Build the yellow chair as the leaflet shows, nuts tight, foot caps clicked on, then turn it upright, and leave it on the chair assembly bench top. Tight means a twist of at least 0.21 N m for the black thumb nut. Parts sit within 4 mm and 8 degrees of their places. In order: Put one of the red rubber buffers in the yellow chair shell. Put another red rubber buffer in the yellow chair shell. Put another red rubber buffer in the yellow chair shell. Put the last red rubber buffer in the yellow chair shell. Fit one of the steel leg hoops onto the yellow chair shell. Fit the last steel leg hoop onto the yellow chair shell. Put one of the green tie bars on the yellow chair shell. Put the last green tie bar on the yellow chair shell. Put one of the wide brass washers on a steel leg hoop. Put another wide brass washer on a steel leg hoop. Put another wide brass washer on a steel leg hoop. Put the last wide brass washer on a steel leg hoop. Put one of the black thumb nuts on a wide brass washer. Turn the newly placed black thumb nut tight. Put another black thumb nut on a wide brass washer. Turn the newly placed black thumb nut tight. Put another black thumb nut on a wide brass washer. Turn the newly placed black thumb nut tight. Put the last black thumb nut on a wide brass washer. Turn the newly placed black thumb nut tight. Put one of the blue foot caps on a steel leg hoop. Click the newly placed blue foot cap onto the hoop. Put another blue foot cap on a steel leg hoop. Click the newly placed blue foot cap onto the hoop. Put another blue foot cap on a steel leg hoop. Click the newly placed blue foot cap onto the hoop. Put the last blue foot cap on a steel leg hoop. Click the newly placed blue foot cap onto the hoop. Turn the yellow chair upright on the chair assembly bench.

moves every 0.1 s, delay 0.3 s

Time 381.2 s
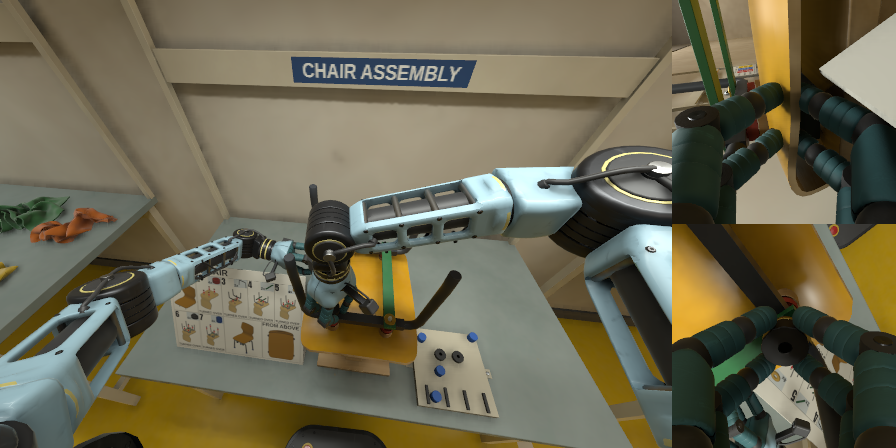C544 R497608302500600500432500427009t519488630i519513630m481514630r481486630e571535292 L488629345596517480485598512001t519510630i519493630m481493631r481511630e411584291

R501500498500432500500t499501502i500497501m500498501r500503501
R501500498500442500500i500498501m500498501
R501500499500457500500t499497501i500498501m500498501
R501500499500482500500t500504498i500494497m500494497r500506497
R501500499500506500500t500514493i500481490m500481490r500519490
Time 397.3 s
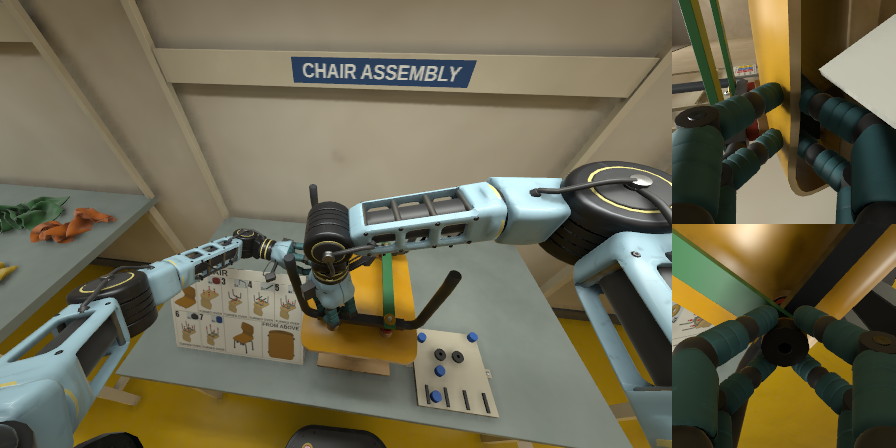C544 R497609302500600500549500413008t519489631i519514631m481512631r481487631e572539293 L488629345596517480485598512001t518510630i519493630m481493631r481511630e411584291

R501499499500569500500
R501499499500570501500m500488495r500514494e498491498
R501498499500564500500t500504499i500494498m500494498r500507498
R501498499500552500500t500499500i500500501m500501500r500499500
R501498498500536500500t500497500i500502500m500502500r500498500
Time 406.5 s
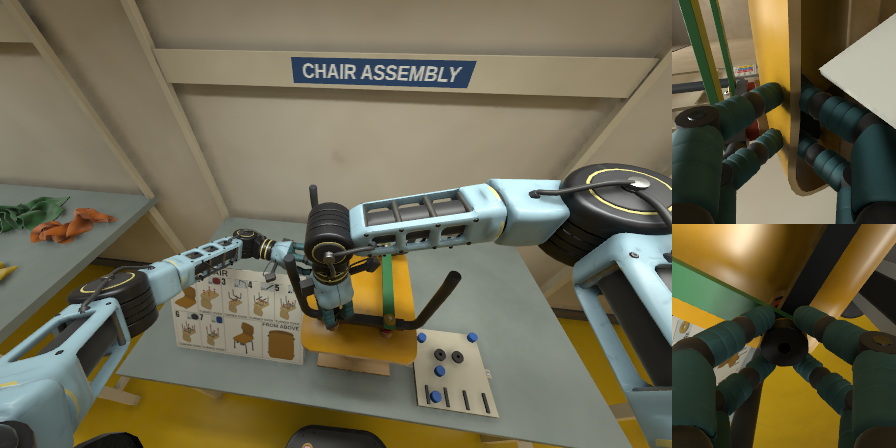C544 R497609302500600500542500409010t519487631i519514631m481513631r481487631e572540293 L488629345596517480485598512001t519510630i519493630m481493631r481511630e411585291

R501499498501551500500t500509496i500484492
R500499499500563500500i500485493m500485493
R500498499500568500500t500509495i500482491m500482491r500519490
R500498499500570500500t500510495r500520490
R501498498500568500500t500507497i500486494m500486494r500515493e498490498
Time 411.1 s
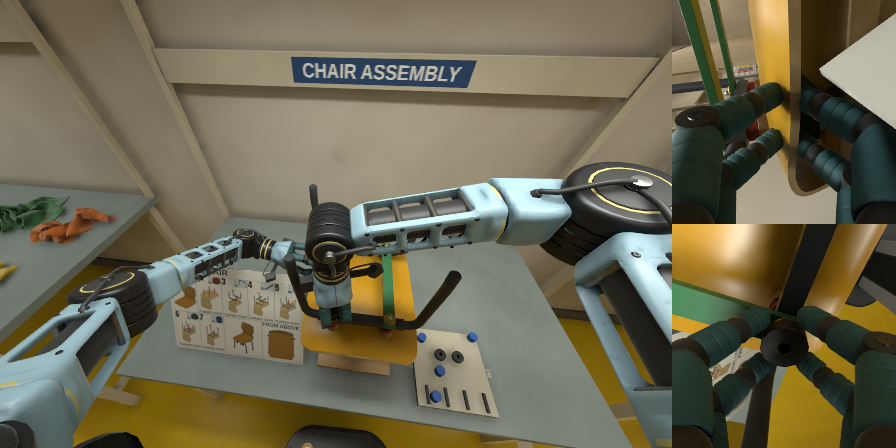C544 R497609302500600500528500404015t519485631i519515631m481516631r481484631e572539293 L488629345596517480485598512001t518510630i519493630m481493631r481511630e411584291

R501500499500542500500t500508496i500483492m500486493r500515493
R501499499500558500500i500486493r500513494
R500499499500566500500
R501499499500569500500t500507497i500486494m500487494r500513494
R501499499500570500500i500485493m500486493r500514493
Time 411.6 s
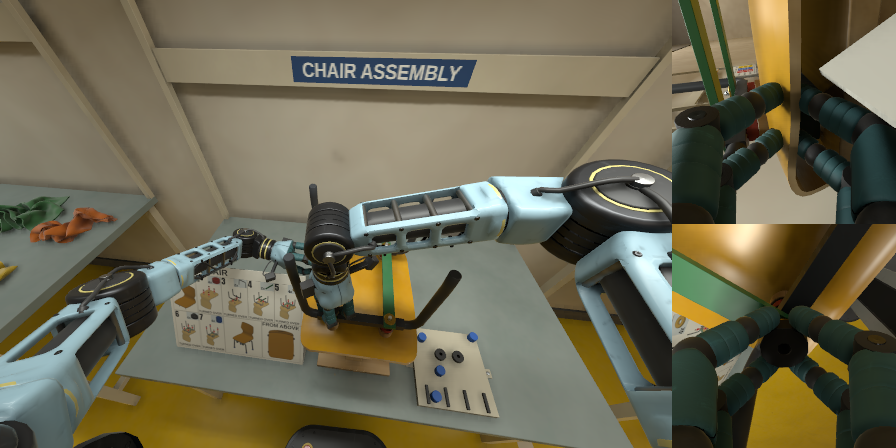C544 R497609302500600500535500406004t519490630i519510631m481511630r481489631e572539293 L488629345596517480485598512001t518510630i519493630m481493631r481511630e411584291

R501498499500564500500t500508497r500515493
R501498499500552500500
R501498499500535500500i500484492m500486493
R501499499500519500500t499507497i500485493r500514493
Rt499506497
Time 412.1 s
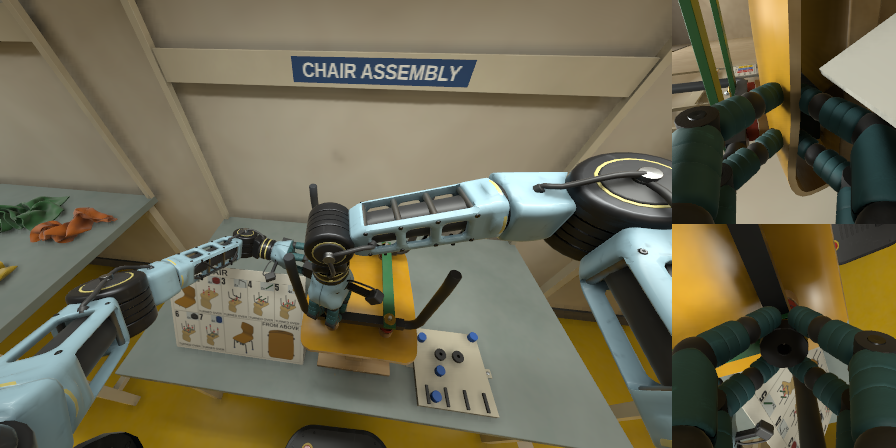C544 R497609302500600500448500415003t519491629i519510630m481510630r481489630e571536293 L488629345596517480485598512001t518510630i519493630m481493631r481511630e411584291

Ri500486493m500487494r500513494
hold
hold
Rt500505498i500489495m500490495r500510495
Rt500502500i500496499m500496499r500504499
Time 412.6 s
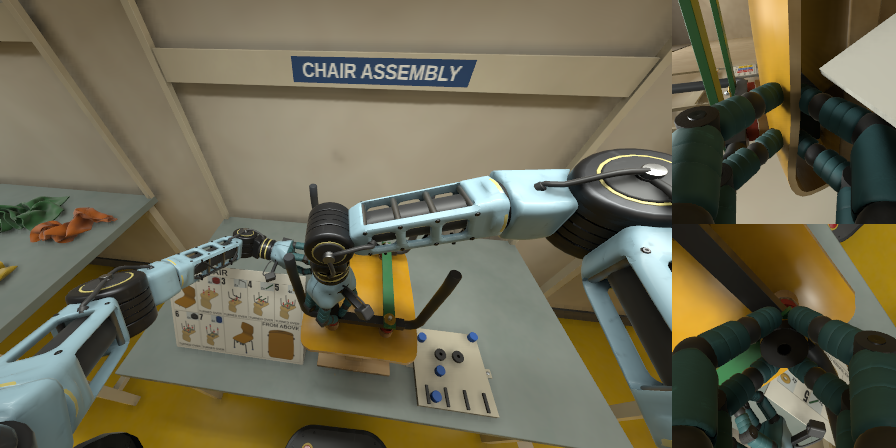C544 R497609302500600500424500435003t519491630i519510630m481510630r481490630e571535292 L488629345596517480485598512001t518510630i519493630m481493631r481511630e411584291

Rt500499500i500501500m500501500r500499500
Rt500497500i500503500m500503500r500497500
Rt500496500i500503500m500503500r500497500
Rt500497500
R500499498
hold
R500499498500499500500t500501500
R501499498500492500500t499500500
R501499499500481500500t500498501i500501500m500501500r500499500
R501500499501463500500
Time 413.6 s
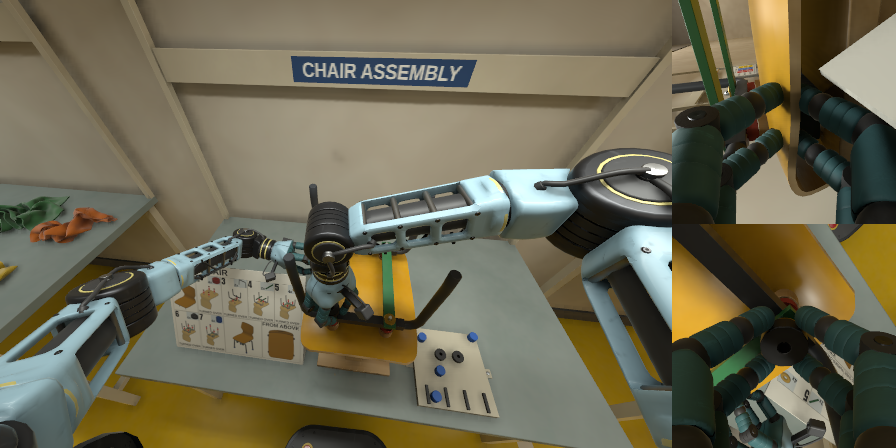C544 R497609302500600500424500435012t519486630i519515631m481514631r481486631e571535292 L488629345596517480485598512001t518510630i519493630m481493631r481511630e411584291

R501500499500448500500m500501500
R501500498500437500500m500501500
R501500498500432500500
R501499499500431500500t500499500m500501500r500499500e502505501
R501499499500432500500t500504500i500495500m500496500r500504500
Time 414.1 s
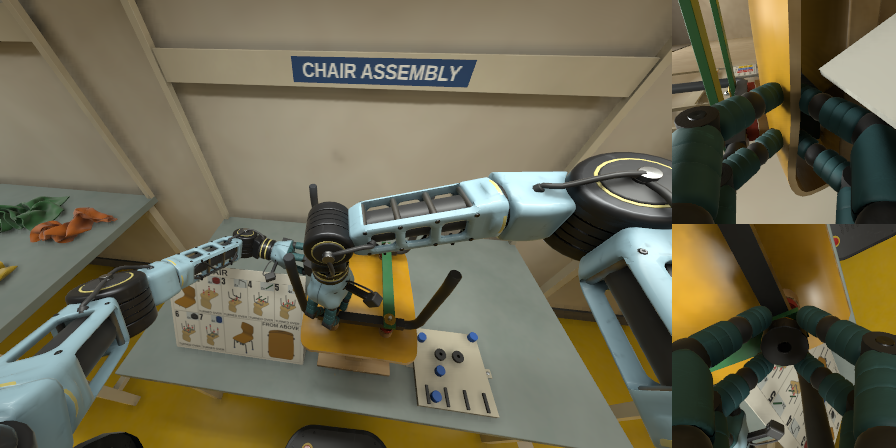C544 R497609302500600500448500414015t519485631i519516631m481515631r481485631e571537293 L488629345596517480485598512001t518510630i519493630m481493631r481511630e411584291

R501499499500443501500
R501500498500457501500t500504500
R501500499501482500500t500503498i500494497m500495498r500505498
R501500499501506500500t500510495i500483492m500485493r500515493
R501500499500532500500i500483491m500484492r500515492
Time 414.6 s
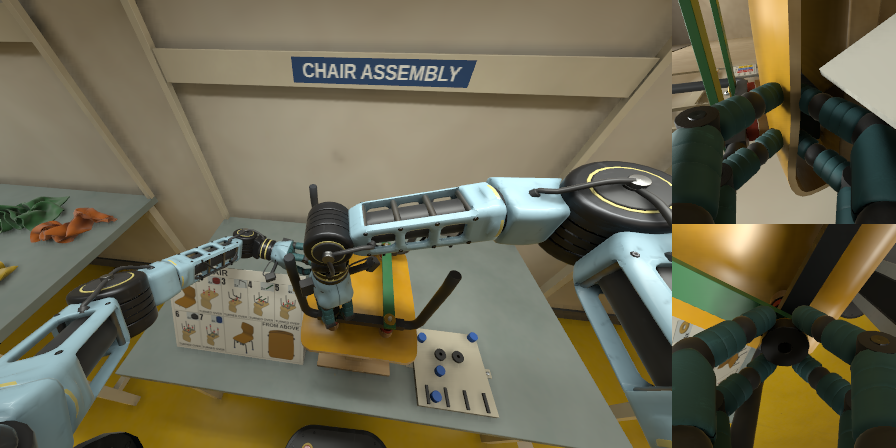C544 R497609302500600499541499409009t519488631i519513631m481513631r481488631e572539293 L488629345596517480485598512001t518510630i519493630m481493631r481511630e411584291

R501499499500551500500t499509496i500483492m500484492r500514493
R501498499500563500500t499509496i500483491m500484492r500515492
R501498499500568500500t499510496i500481490m500482491r500517491e497492499
R501498499500570500500r500518491
R501498499500569500500r500517491
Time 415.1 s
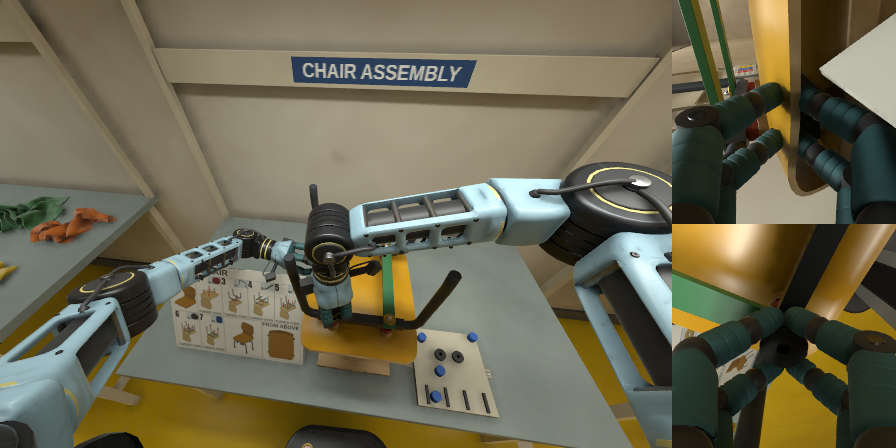C544 R497610302500600500519500402000t519492628i519507629m481508629r481492629e572539293 L488629345596517480485598512001t518510630i519493630m481493631r481511630e411584291

R501498499500558500500i500482491m500483492r500516492
R501498499501544500500t499508497i500484492m500485493r500514493
R501498499500527500500i500485493m500486494r500513494
Rt499507497i500487493m500487494r500512494
Rt500506498i500488495m500489495r500511496
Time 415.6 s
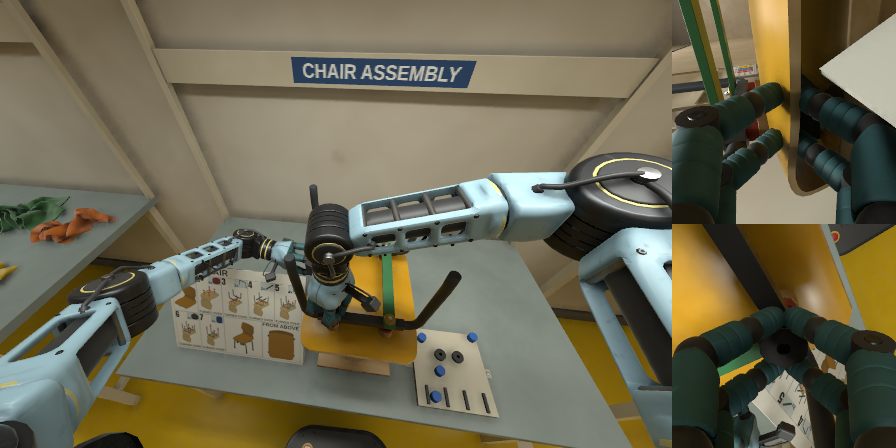C544 R497610302500600500441500419000t519493629i519507629m481508629r481493629e571537293 L488629345596517480485598512001t518510630i519493630m481493631r481511630e411585291

Rt500505498i500490495m500490496r500509496
Rt499504499i500491496m500491497r500508497
Rt499503499i500492497m500493497r500506497
Rt499502499i500494497m500494497r500505498
Rt499498500i500500499m500500499r500499500
Rt499493501i500506500m500506500r500493501
Rt500491501i500508501m500508501r500491501
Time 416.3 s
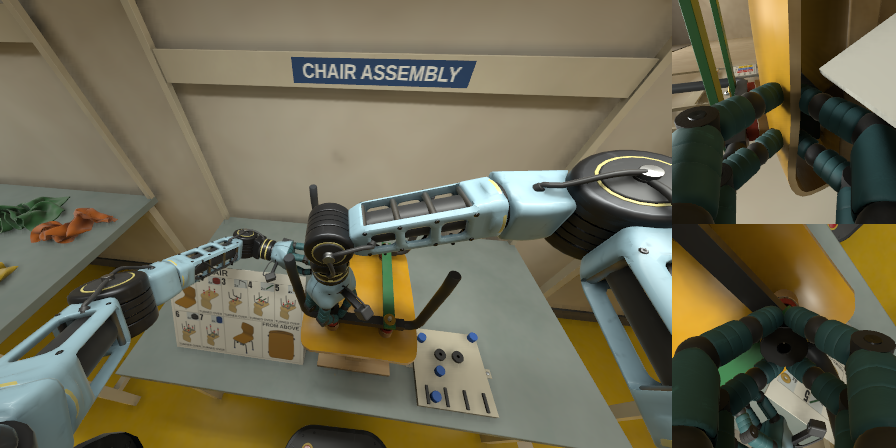C544 R497610302500600499424500435000t519492630i519508630m481509630r481492630e571536292 L488629345596517480485598512001t518510630i519493630m481493631r481511630e411585291

Rt500491501i500509501m500508501r500490501
Rt500495501i500508501m500507501r500493501
R500500498501495500500t500499501m500503501r500498501
R501500498501487500500t500501500i500501500m500500501r500501500
R501500498500472500500i500498500m500498500
R501499499500455500500
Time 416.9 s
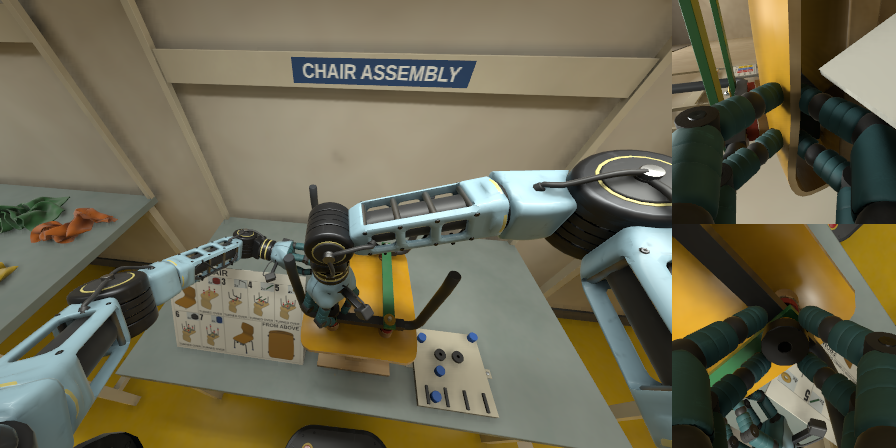C544 R497609302500600500424500435020t519482631i519518631m481518631r481482631e571536292 L488629345596517480485598512001t518510630i519493630m481493631r481511630e411585291

R501499499500442500500
R501499499500434500500
R501500499500431500500
R501500498500430500500
R501500498500437500500t500505500i500495500m500495500r500505500
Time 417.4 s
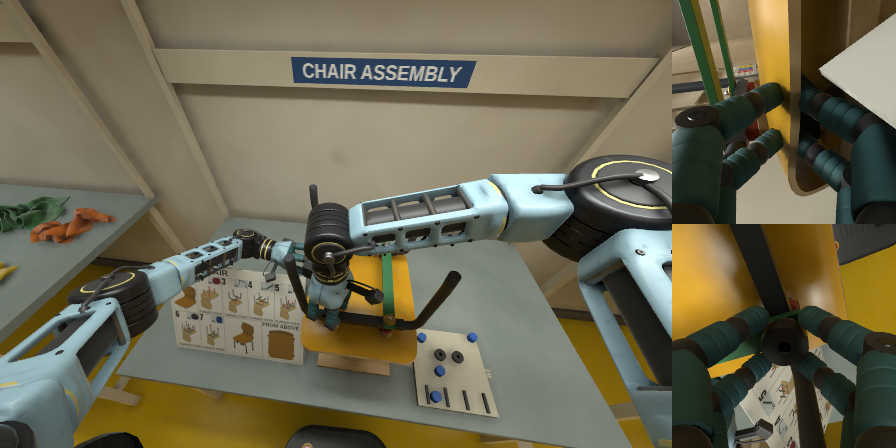C544 R497609302500600500464500407018t519483631i519517631m481517631r481483631e571537293 L488629345596517480485598512001t518510630i519493630m481493631r481511630e411585291

R501499498500449500500
Rt500505500i500495500m500495500
R501499499500493500500t500502500i500496499m500496499r500503499e501497499
R501500499501519501500t500506497i500488495m500489495r500512495
R501500499501542501500t500508496i500485493m500487493r500515493
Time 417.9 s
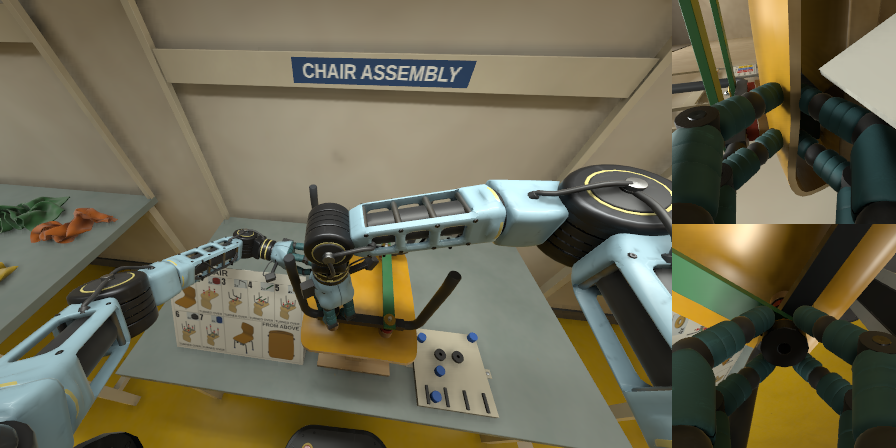C544 R497609302500600500546499411010t519487631i519514631m481513631r481486631e572540293 L488629345596517480485598512001t518510630i519493630m481493631r481511630e411585291

R501499499501558500500m500487494
R500499499500566500500t500508496i500485492m500484492r500516492
R500498499500570500500t500509496i500483492m500482491r500518491
R500498499500571500500t500509495i500482491m500481490r500519490
R501498499500564500500t499510495i500482490m500480489r500520489
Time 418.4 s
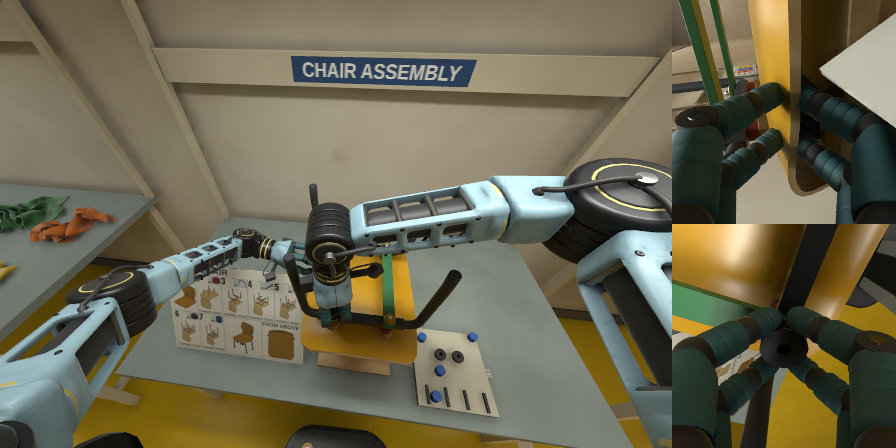C544 R497609302500600500520500402002t519491629i519510630m481510630r481489630e572538293 L488629345596517480485598512001t518510630i519493630m481493631r481511630e411584291

R501498499500552500500
R501498499500536500500m500479488r500521489
Rt500511495i500481489m500478488r500521489
Rr500521489
Ri500481489
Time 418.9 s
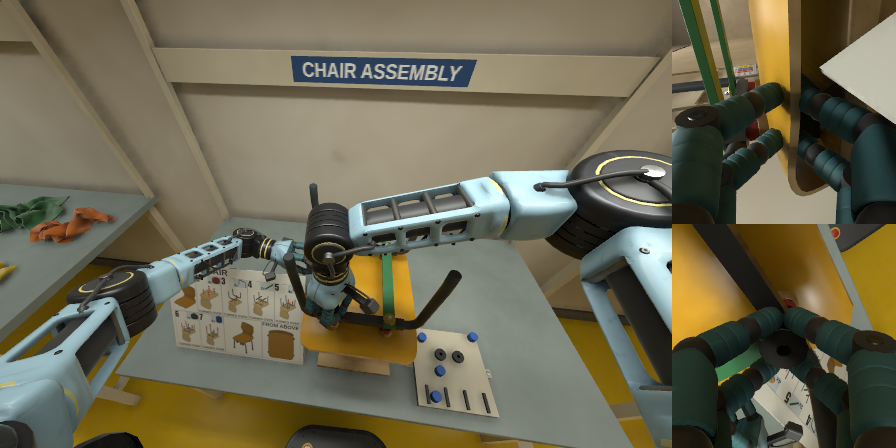C544 R497609302500600500436500423000t519492629i519508629m481510630r481490629e571536292 L488629345596517480485598512001t518510630i519493630m481493631r481511630e411584291

Rt499508496i500482490
Rt499507496i500483490m500480489r500519490
Rt499506497i500484491m500481490r500518491
Rt499502499i500490495m500486494r500513494
Rt499495502i500501500m500498499r500502499
Rt499490503i500509502m500506501r500494501
Rt499489503i500510502m500507501r500493502
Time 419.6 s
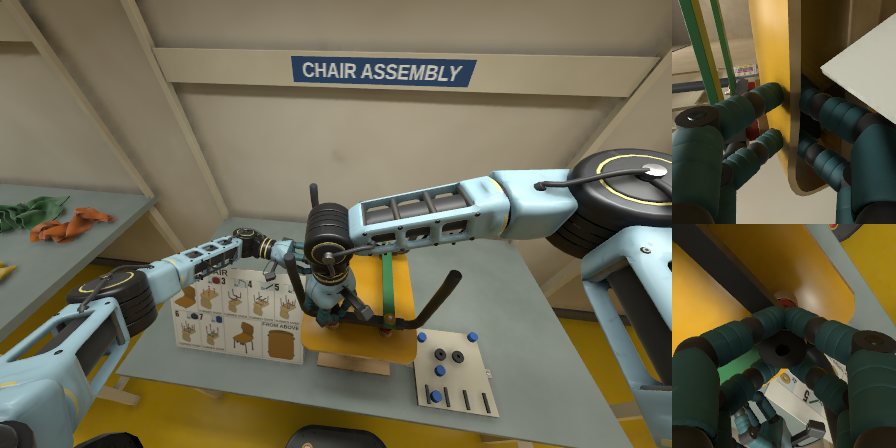C544 R497609302500600500424500435000t519494628i519507629m481510630r481490629e571536292 L488628345596517480485598512001t518510630i519493630m481493631r481511630e411584291

Rt499489503i500510502m500506501r500493502
Rt500495501i500505501r500496501
Rt500499500i500501500m500501500r500499500
R501500498500499500500t500502500i500499500m500499500r500501500
R501500498500491500500
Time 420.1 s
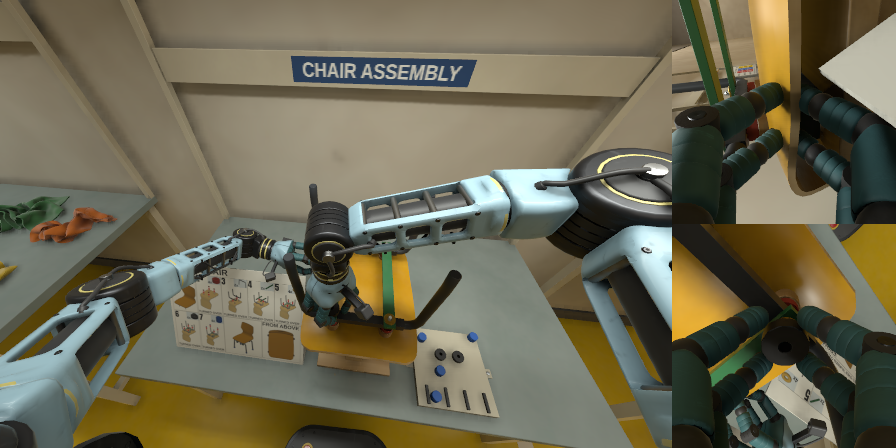C544 R497609302500600500424500435019t519482632i519517631m481517631r481483631e571535292 L488629345596517480485598512001t518510630i519493630m481493631r481511630e411584291

R501500499500481500500t500502500i500499500
R501499499500463500500
R501499499500448500500
R500499498500437501500
R500500498500432501500e502505501
R501500499500431500500
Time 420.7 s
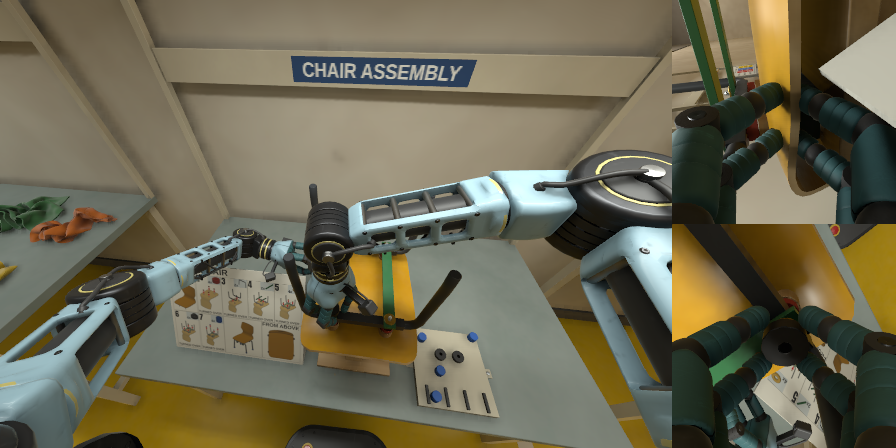C544 R497609302500600500436500423017t519483631i519517631m481517631r481483631e571536292 L488629345596517480485598512001t518510630i519493630m481493631r481511630e411584291

R501499499501432500500t500506500i500495500m500495500r500506500
R501499499501442500500
R501499498500457500500i500495500m500495500
R501500498500482500500t500505498i500492498m500493498r500508497
R501500499500506500500t500507497i500489496m500490496r500511496
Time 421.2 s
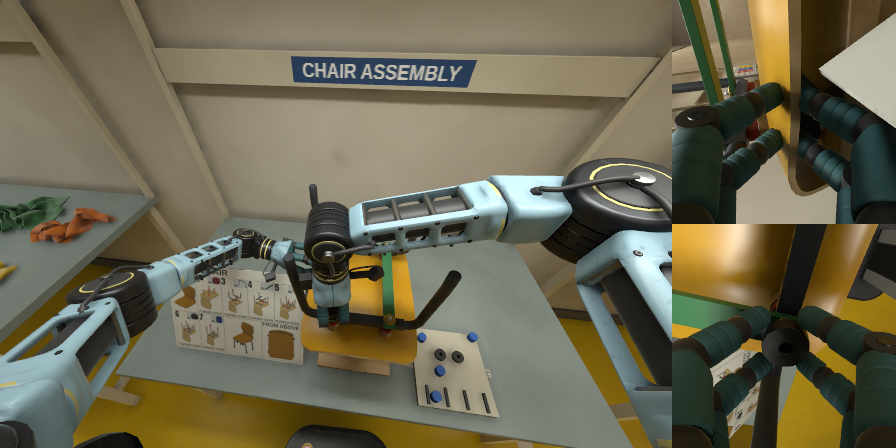C544 R497609302500600500510500401017t519484631i519517631m481516631r481484631e571538293 L488629345596517480485598512001t518510630i519493630m481493631r481511630e411584291

R501500499500532500500t500505498i500493497m500494497r500507497
R501499499500551500500t500503499i500495498m500495498r500504498
R501499499501563500500t500501500i500497499m500497499r500502499
R501499499501568500500i500499500m500498500
R501498499500570500500i500501501r500498501
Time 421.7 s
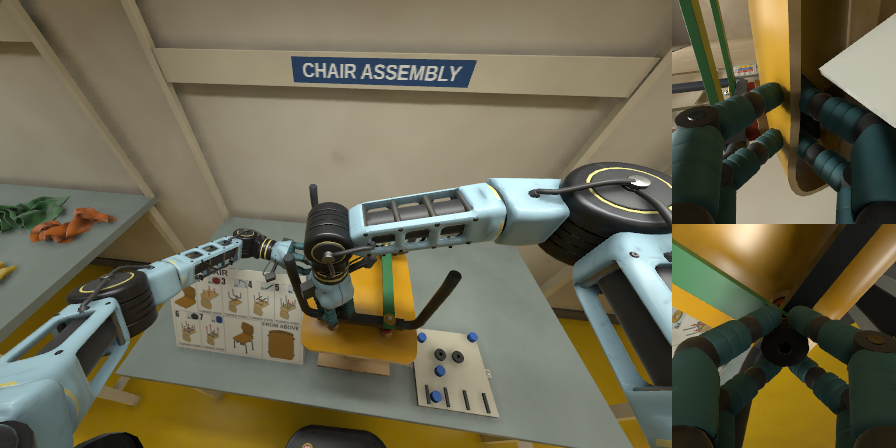C544 R497609302500600500541500409002t519491630i519510631m481510630r481492630e572539293 L488629345596517480485598512001t518510630i519493630m481493631r481511630e411584291

R501498499500569500500i500502500m500498499r500497501
R501498499500559500500m500498499
R501499499500545500500t499501499i500504501r500496501
R501498498500528500500r500495502
Rt500501500 Lt501474484i499530481m499535475
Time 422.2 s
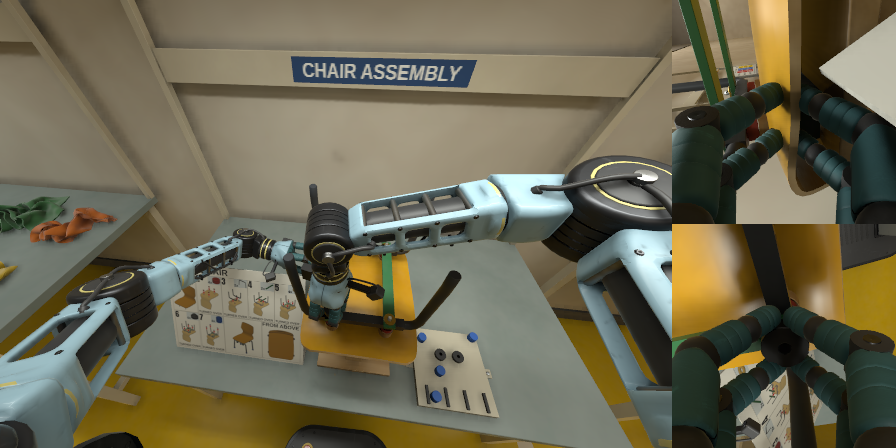C544 R497609302500600500456500410000t519491631i519507630m481512631r481494629e571537293 L488629345596517480485598512001t518510630i519493630m481493631r481511630e411584291

Rm500498500
Li499530481m499534476
hold
Rm500498499
hold
